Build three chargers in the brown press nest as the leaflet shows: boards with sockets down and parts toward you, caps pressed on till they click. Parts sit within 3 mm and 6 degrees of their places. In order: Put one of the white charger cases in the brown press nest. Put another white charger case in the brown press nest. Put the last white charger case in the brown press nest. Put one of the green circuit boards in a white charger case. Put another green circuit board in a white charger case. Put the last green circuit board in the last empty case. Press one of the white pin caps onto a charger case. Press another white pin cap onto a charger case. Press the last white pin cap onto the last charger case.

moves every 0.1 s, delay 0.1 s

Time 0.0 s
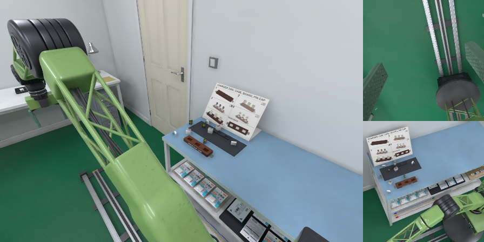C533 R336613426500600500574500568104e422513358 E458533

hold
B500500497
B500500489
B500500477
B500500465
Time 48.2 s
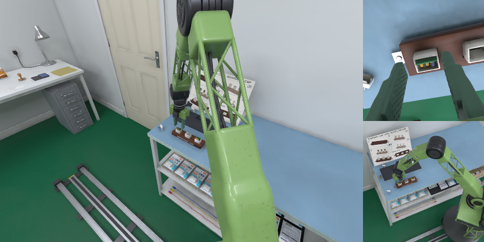C539 R497663446499600499587501451044e515507381 E491539

R492495554501469499500
R492499560501468499500
R492501560501468500500
R492504560501468500500
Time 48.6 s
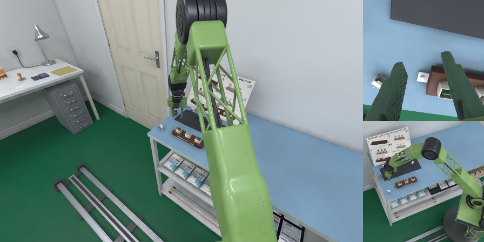C539 R494661466500600499599500489044e514515388 E491539

R492508557501468500500
R494510543501473500500
R497511527501480500500
R498507512501489500500
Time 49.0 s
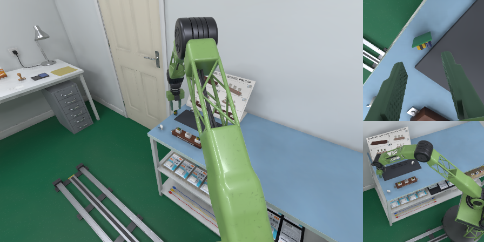C539 R490664489500600499594500535044e512530400 E491539

R499505504
hold
hold
hold
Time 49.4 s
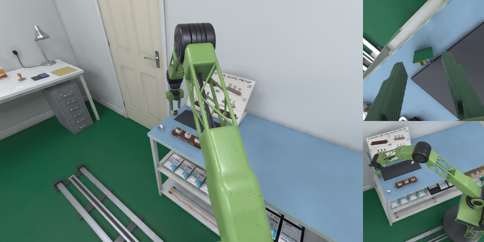C539 R489666492500600500590500544044e511533403 E491539

hold
R500504499
R500508499
R500510499
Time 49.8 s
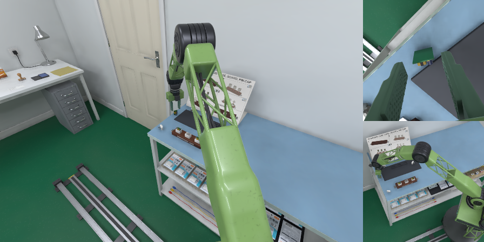C539 R489667492500600500590500544044e511533403 E491539

R500509499
R500507500
R500505500
hold
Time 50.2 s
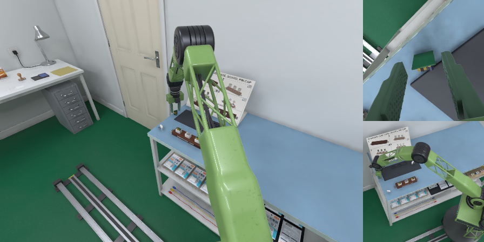C539 R489671492500600500590500544044e511535404 E491539

R500500500
R500500500500500500478
hold
hold
hold
